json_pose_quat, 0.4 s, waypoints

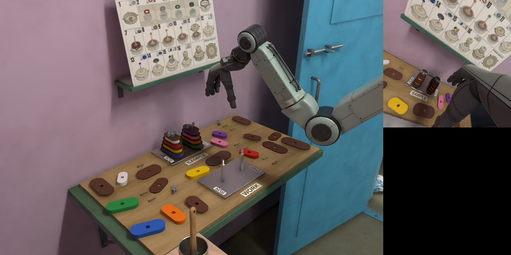R 661 273 289, 0 0 -100, 100 0 0, 115, tips 19 -13 148, 27 125 149, 5 126 150, -16 126 145. Base. Camera -264 983 777, 75 -47 -46, -54 -84 -2
{"arm": {"position": [0.661, 0.273, 0.289], "rotation": [0.000, -0.707, -0.707, 0.000], "gripper": 0.115, "thumb": [0.019, -0.013, 0.148], "index": [0.027, 0.125, 0.149], "middle": [0.005, 0.126, 0.150], "ring": [-0.016, 0.126, 0.145]}, "base": [0.000, 0.000, 0.000]}

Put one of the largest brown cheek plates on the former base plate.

{"arm": {"gripper": 0.098, "index": [0.022, 0.125, 0.149], "middle": [0.006, 0.073, 0.132], "ring": [-0.016, 0.077, 0.137]}}
